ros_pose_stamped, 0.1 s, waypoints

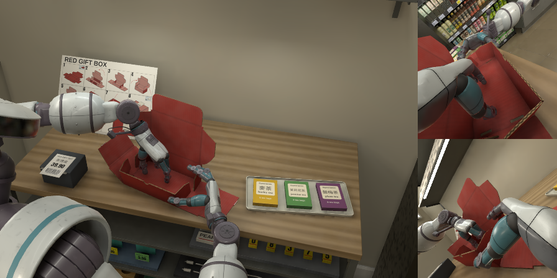R 681 -95 71, 4 100 -6, 96 -2 29, 118, tips 22 -13 151, 29 120 156, 10 131 154. L 719 48 22, 0 0 -100, 1 100 0, 48, tips 21 -12 153, 21 -106 154, 9 -54 91. Base. Camera -255 -677 1057, 72 38 -59, 48 -88 2
right_pose: {position: {x: 0.6805, y: -0.0946, z: 0.0707}, orientation: {x: -0.445, y: -0.576, z: -0.558, w: 0.399}}
right_gripper: {position: 0.1179}
right_thumb: {thumb_x: 0.0218, thumb_y: -0.0129, thumb_z: 0.1507}
right_index: {index_x: 0.0295, index_y: 0.1202, index_z: 0.1560}
right_middle: {middle_x: 0.0097, middle_y: 0.1307, middle_z: 0.1536}
left_pose: {position: {x: 0.7185, y: 0.0481, z: 0.0222}, orientation: {x: 0.007, y: 1.000, z: 0.001, w: 0.002}}
left_gripper: {position: 0.0476}
left_thumb: {thumb_x: 0.0214, thumb_y: -0.0123, thumb_z: 0.1530}
left_index: {index_x: 0.0208, index_y: -0.1062, index_z: 0.1537}
left_middle: {middle_x: 0.0088, middle_y: -0.0543, middle_z: 0.0908}
base: {forward: 0.0000, left: 0.0000, turn_left: 0.000}

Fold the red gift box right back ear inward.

right_pose: {position: {x: 0.6858, y: -0.0944, z: 0.0656}, orientation: {x: -0.451, y: -0.571, z: -0.553, w: 0.407}}
right_gripper: {position: 0.0970}
right_thumb: {thumb_x: 0.0215, thumb_y: -0.0078, thumb_z: 0.1521}
right_index: {index_x: 0.0294, index_y: 0.1157, index_z: 0.1558}
right_middle: {middle_x: 0.0057, middle_y: 0.1269, middle_z: 0.1547}
left_pose: {position: {x: 0.7193, y: 0.0494, z: 0.0113}, orientation: {x: 0.009, y: 1.000, z: 0.006, w: -0.002}}
left_gripper: {position: 0.0509}
left_thumb: {thumb_x: 0.0214, thumb_y: -0.0104, thumb_z: 0.1532}
left_index: {index_x: 0.0218, index_y: -0.1066, index_z: 0.1542}
left_middle: {middle_x: 0.0088, middle_y: -0.0543, middle_z: 0.0903}
base: {forward: 0.0002, left: 0.0000, turn_left: 0.000}
